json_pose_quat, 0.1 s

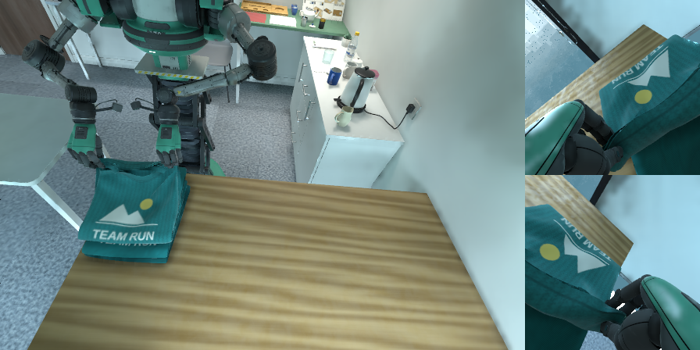R 487 -140 182, -1 -2 -100, 100 7 -1, 0, tips 19 43 123, 27 60 127, 3 56 126, -12 50 122, -28 52 110. L 458 84 183, 0 1 -100, -100 -7 -1, 0, tips 17 -44 122, 16 -60 126, 4 -58 126, -13 -52 122, -28 -54 109. Base. Camera 1034 362 829, -64 7 -76, -2 99 10
{"right": {"position": [0.487, -0.140, 0.182], "rotation": [0.001, 0.681, 0.733, -0.009], "gripper": 0.000, "thumb": [0.019, 0.043, 0.123], "index": [0.027, 0.060, 0.127], "middle": [0.003, 0.056, 0.126], "ring": [-0.012, 0.050, 0.122], "little": [-0.028, 0.052, 0.110]}, "left": {"position": [0.458, 0.084, 0.183], "rotation": [0.005, -0.730, 0.684, 0.001], "gripper": 0.000, "thumb": [0.017, -0.044, 0.122], "index": [0.016, -0.060, 0.126], "middle": [0.004, -0.058, 0.126], "ring": [-0.013, -0.052, 0.122], "little": [-0.028, -0.054, 0.109]}, "base": [0.000, 0.000, 0.000]}

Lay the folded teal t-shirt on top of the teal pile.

{"right": {"position": [0.475, -0.141, 0.167], "rotation": [0.000, 0.680, 0.733, -0.010], "thumb": [0.020, 0.074, 0.105], "index": [0.020, 0.037, 0.117], "middle": [0.004, 0.046, 0.121]}, "left": {"position": [0.445, 0.082, 0.167], "rotation": [0.001, -0.730, 0.684, 0.003], "thumb": [0.020, -0.072, 0.107], "index": [0.019, -0.038, 0.117], "middle": [0.004, -0.047, 0.120]}}
